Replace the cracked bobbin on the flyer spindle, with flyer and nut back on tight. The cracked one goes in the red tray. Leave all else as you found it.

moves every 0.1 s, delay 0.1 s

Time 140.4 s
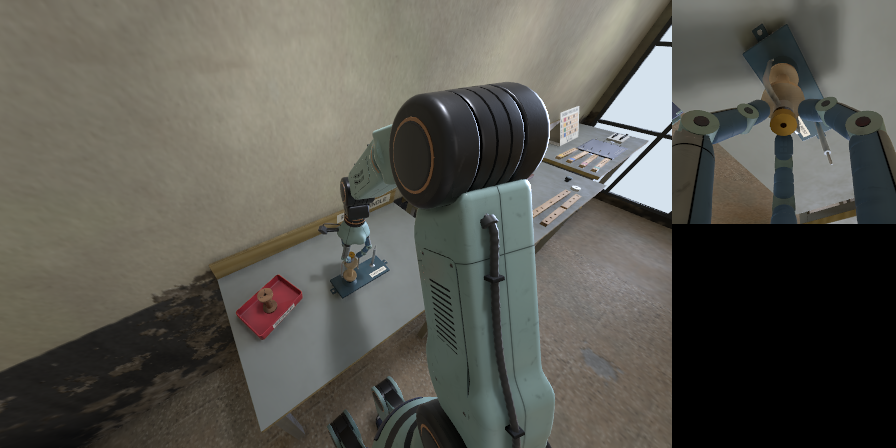C543 R513642367500600500537500593030t500477647i520511647m480511647e527522303 E468543

R500500500500445499500
R500500500500445500500
R500500500500446500500
R500500500501446500500
R500500500501445500500
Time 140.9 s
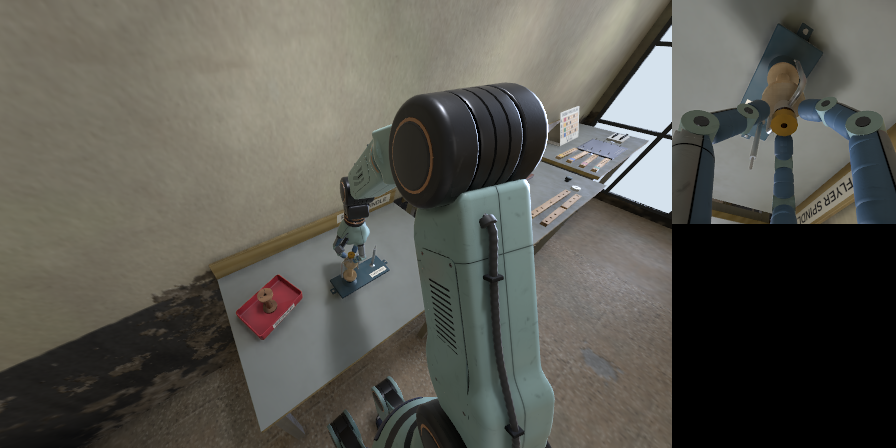C543 R513642367500600500439500580030t500477647i520511647m480511647e527523303 E468543

R500500500500445499500
R500500500500444499500
R500500500500444500500
R500500500501446500500
R500500500501445500500
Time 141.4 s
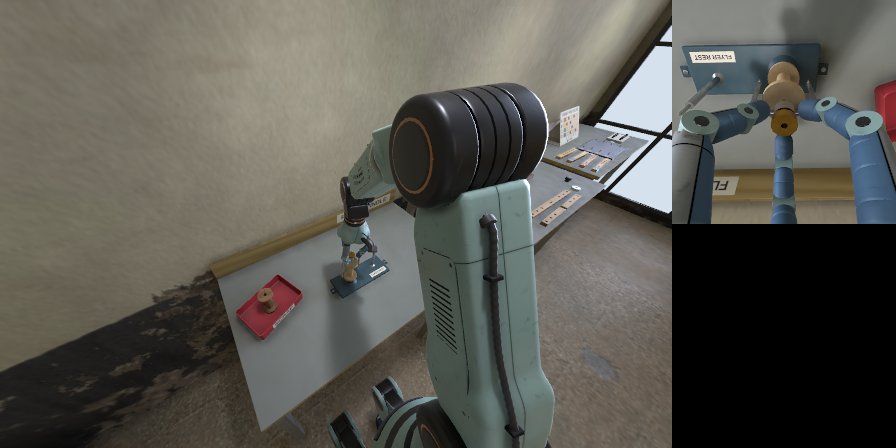C543 R513642367500600500401499488030t500477647i520511647m480511647e527523303 E468543

R500500500500444499500
R500500500500444499500
R500500500501445500500
R500500500501446500500t500505500i495498500m505498500
R500500500500454500500
